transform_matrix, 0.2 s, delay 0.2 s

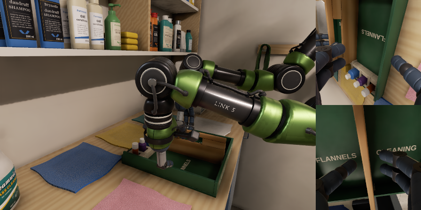R 567 71 110, -7 -6 -100, -5 -100 6, 33, tips 0 -26 145, 12 24 147, -12 24 147. L 535 257 131, -2 -71 -70, 2 70 -71, 67, tips 0 42 145, 12 -41 147, -12 -41 146. Base. Camera 371 696 386, 43 -86 -27, -89 -45 2
right matrix: 0.996 -0.045 -0.074 0.567 -0.050 -0.997 -0.059 0.071 -0.071 0.062 -0.996 0.110; gripper: 0.033; thumb: 0.000 -0.026 0.145; index: 0.012 0.024 0.147; middle: -0.012 0.024 0.147
left matrix: -1.000 0.016 -0.017 0.535 0.023 0.704 -0.710 0.257 0.001 -0.710 -0.704 0.131; gripper: 0.067; thumb: 0.000 0.042 0.145; index: 0.012 -0.041 0.147; middle: -0.012 -0.041 0.146
base: 0.000 0.000 0.000

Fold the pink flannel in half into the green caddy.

right matrix: 0.996 -0.045 -0.074 0.567 -0.050 -0.997 -0.059 0.072 -0.071 0.062 -0.996 0.118; gripper: 0.041; thumb: 0.000 -0.032 0.145; index: 0.012 0.031 0.147; middle: -0.012 0.030 0.146
left matrix: -1.000 0.017 -0.016 0.537 0.023 0.717 -0.697 0.260 -0.001 -0.697 -0.717 0.130; gripper: 0.071; thumb: 0.000 0.045 0.145; index: 0.012 -0.044 0.147; middle: -0.012 -0.044 0.146
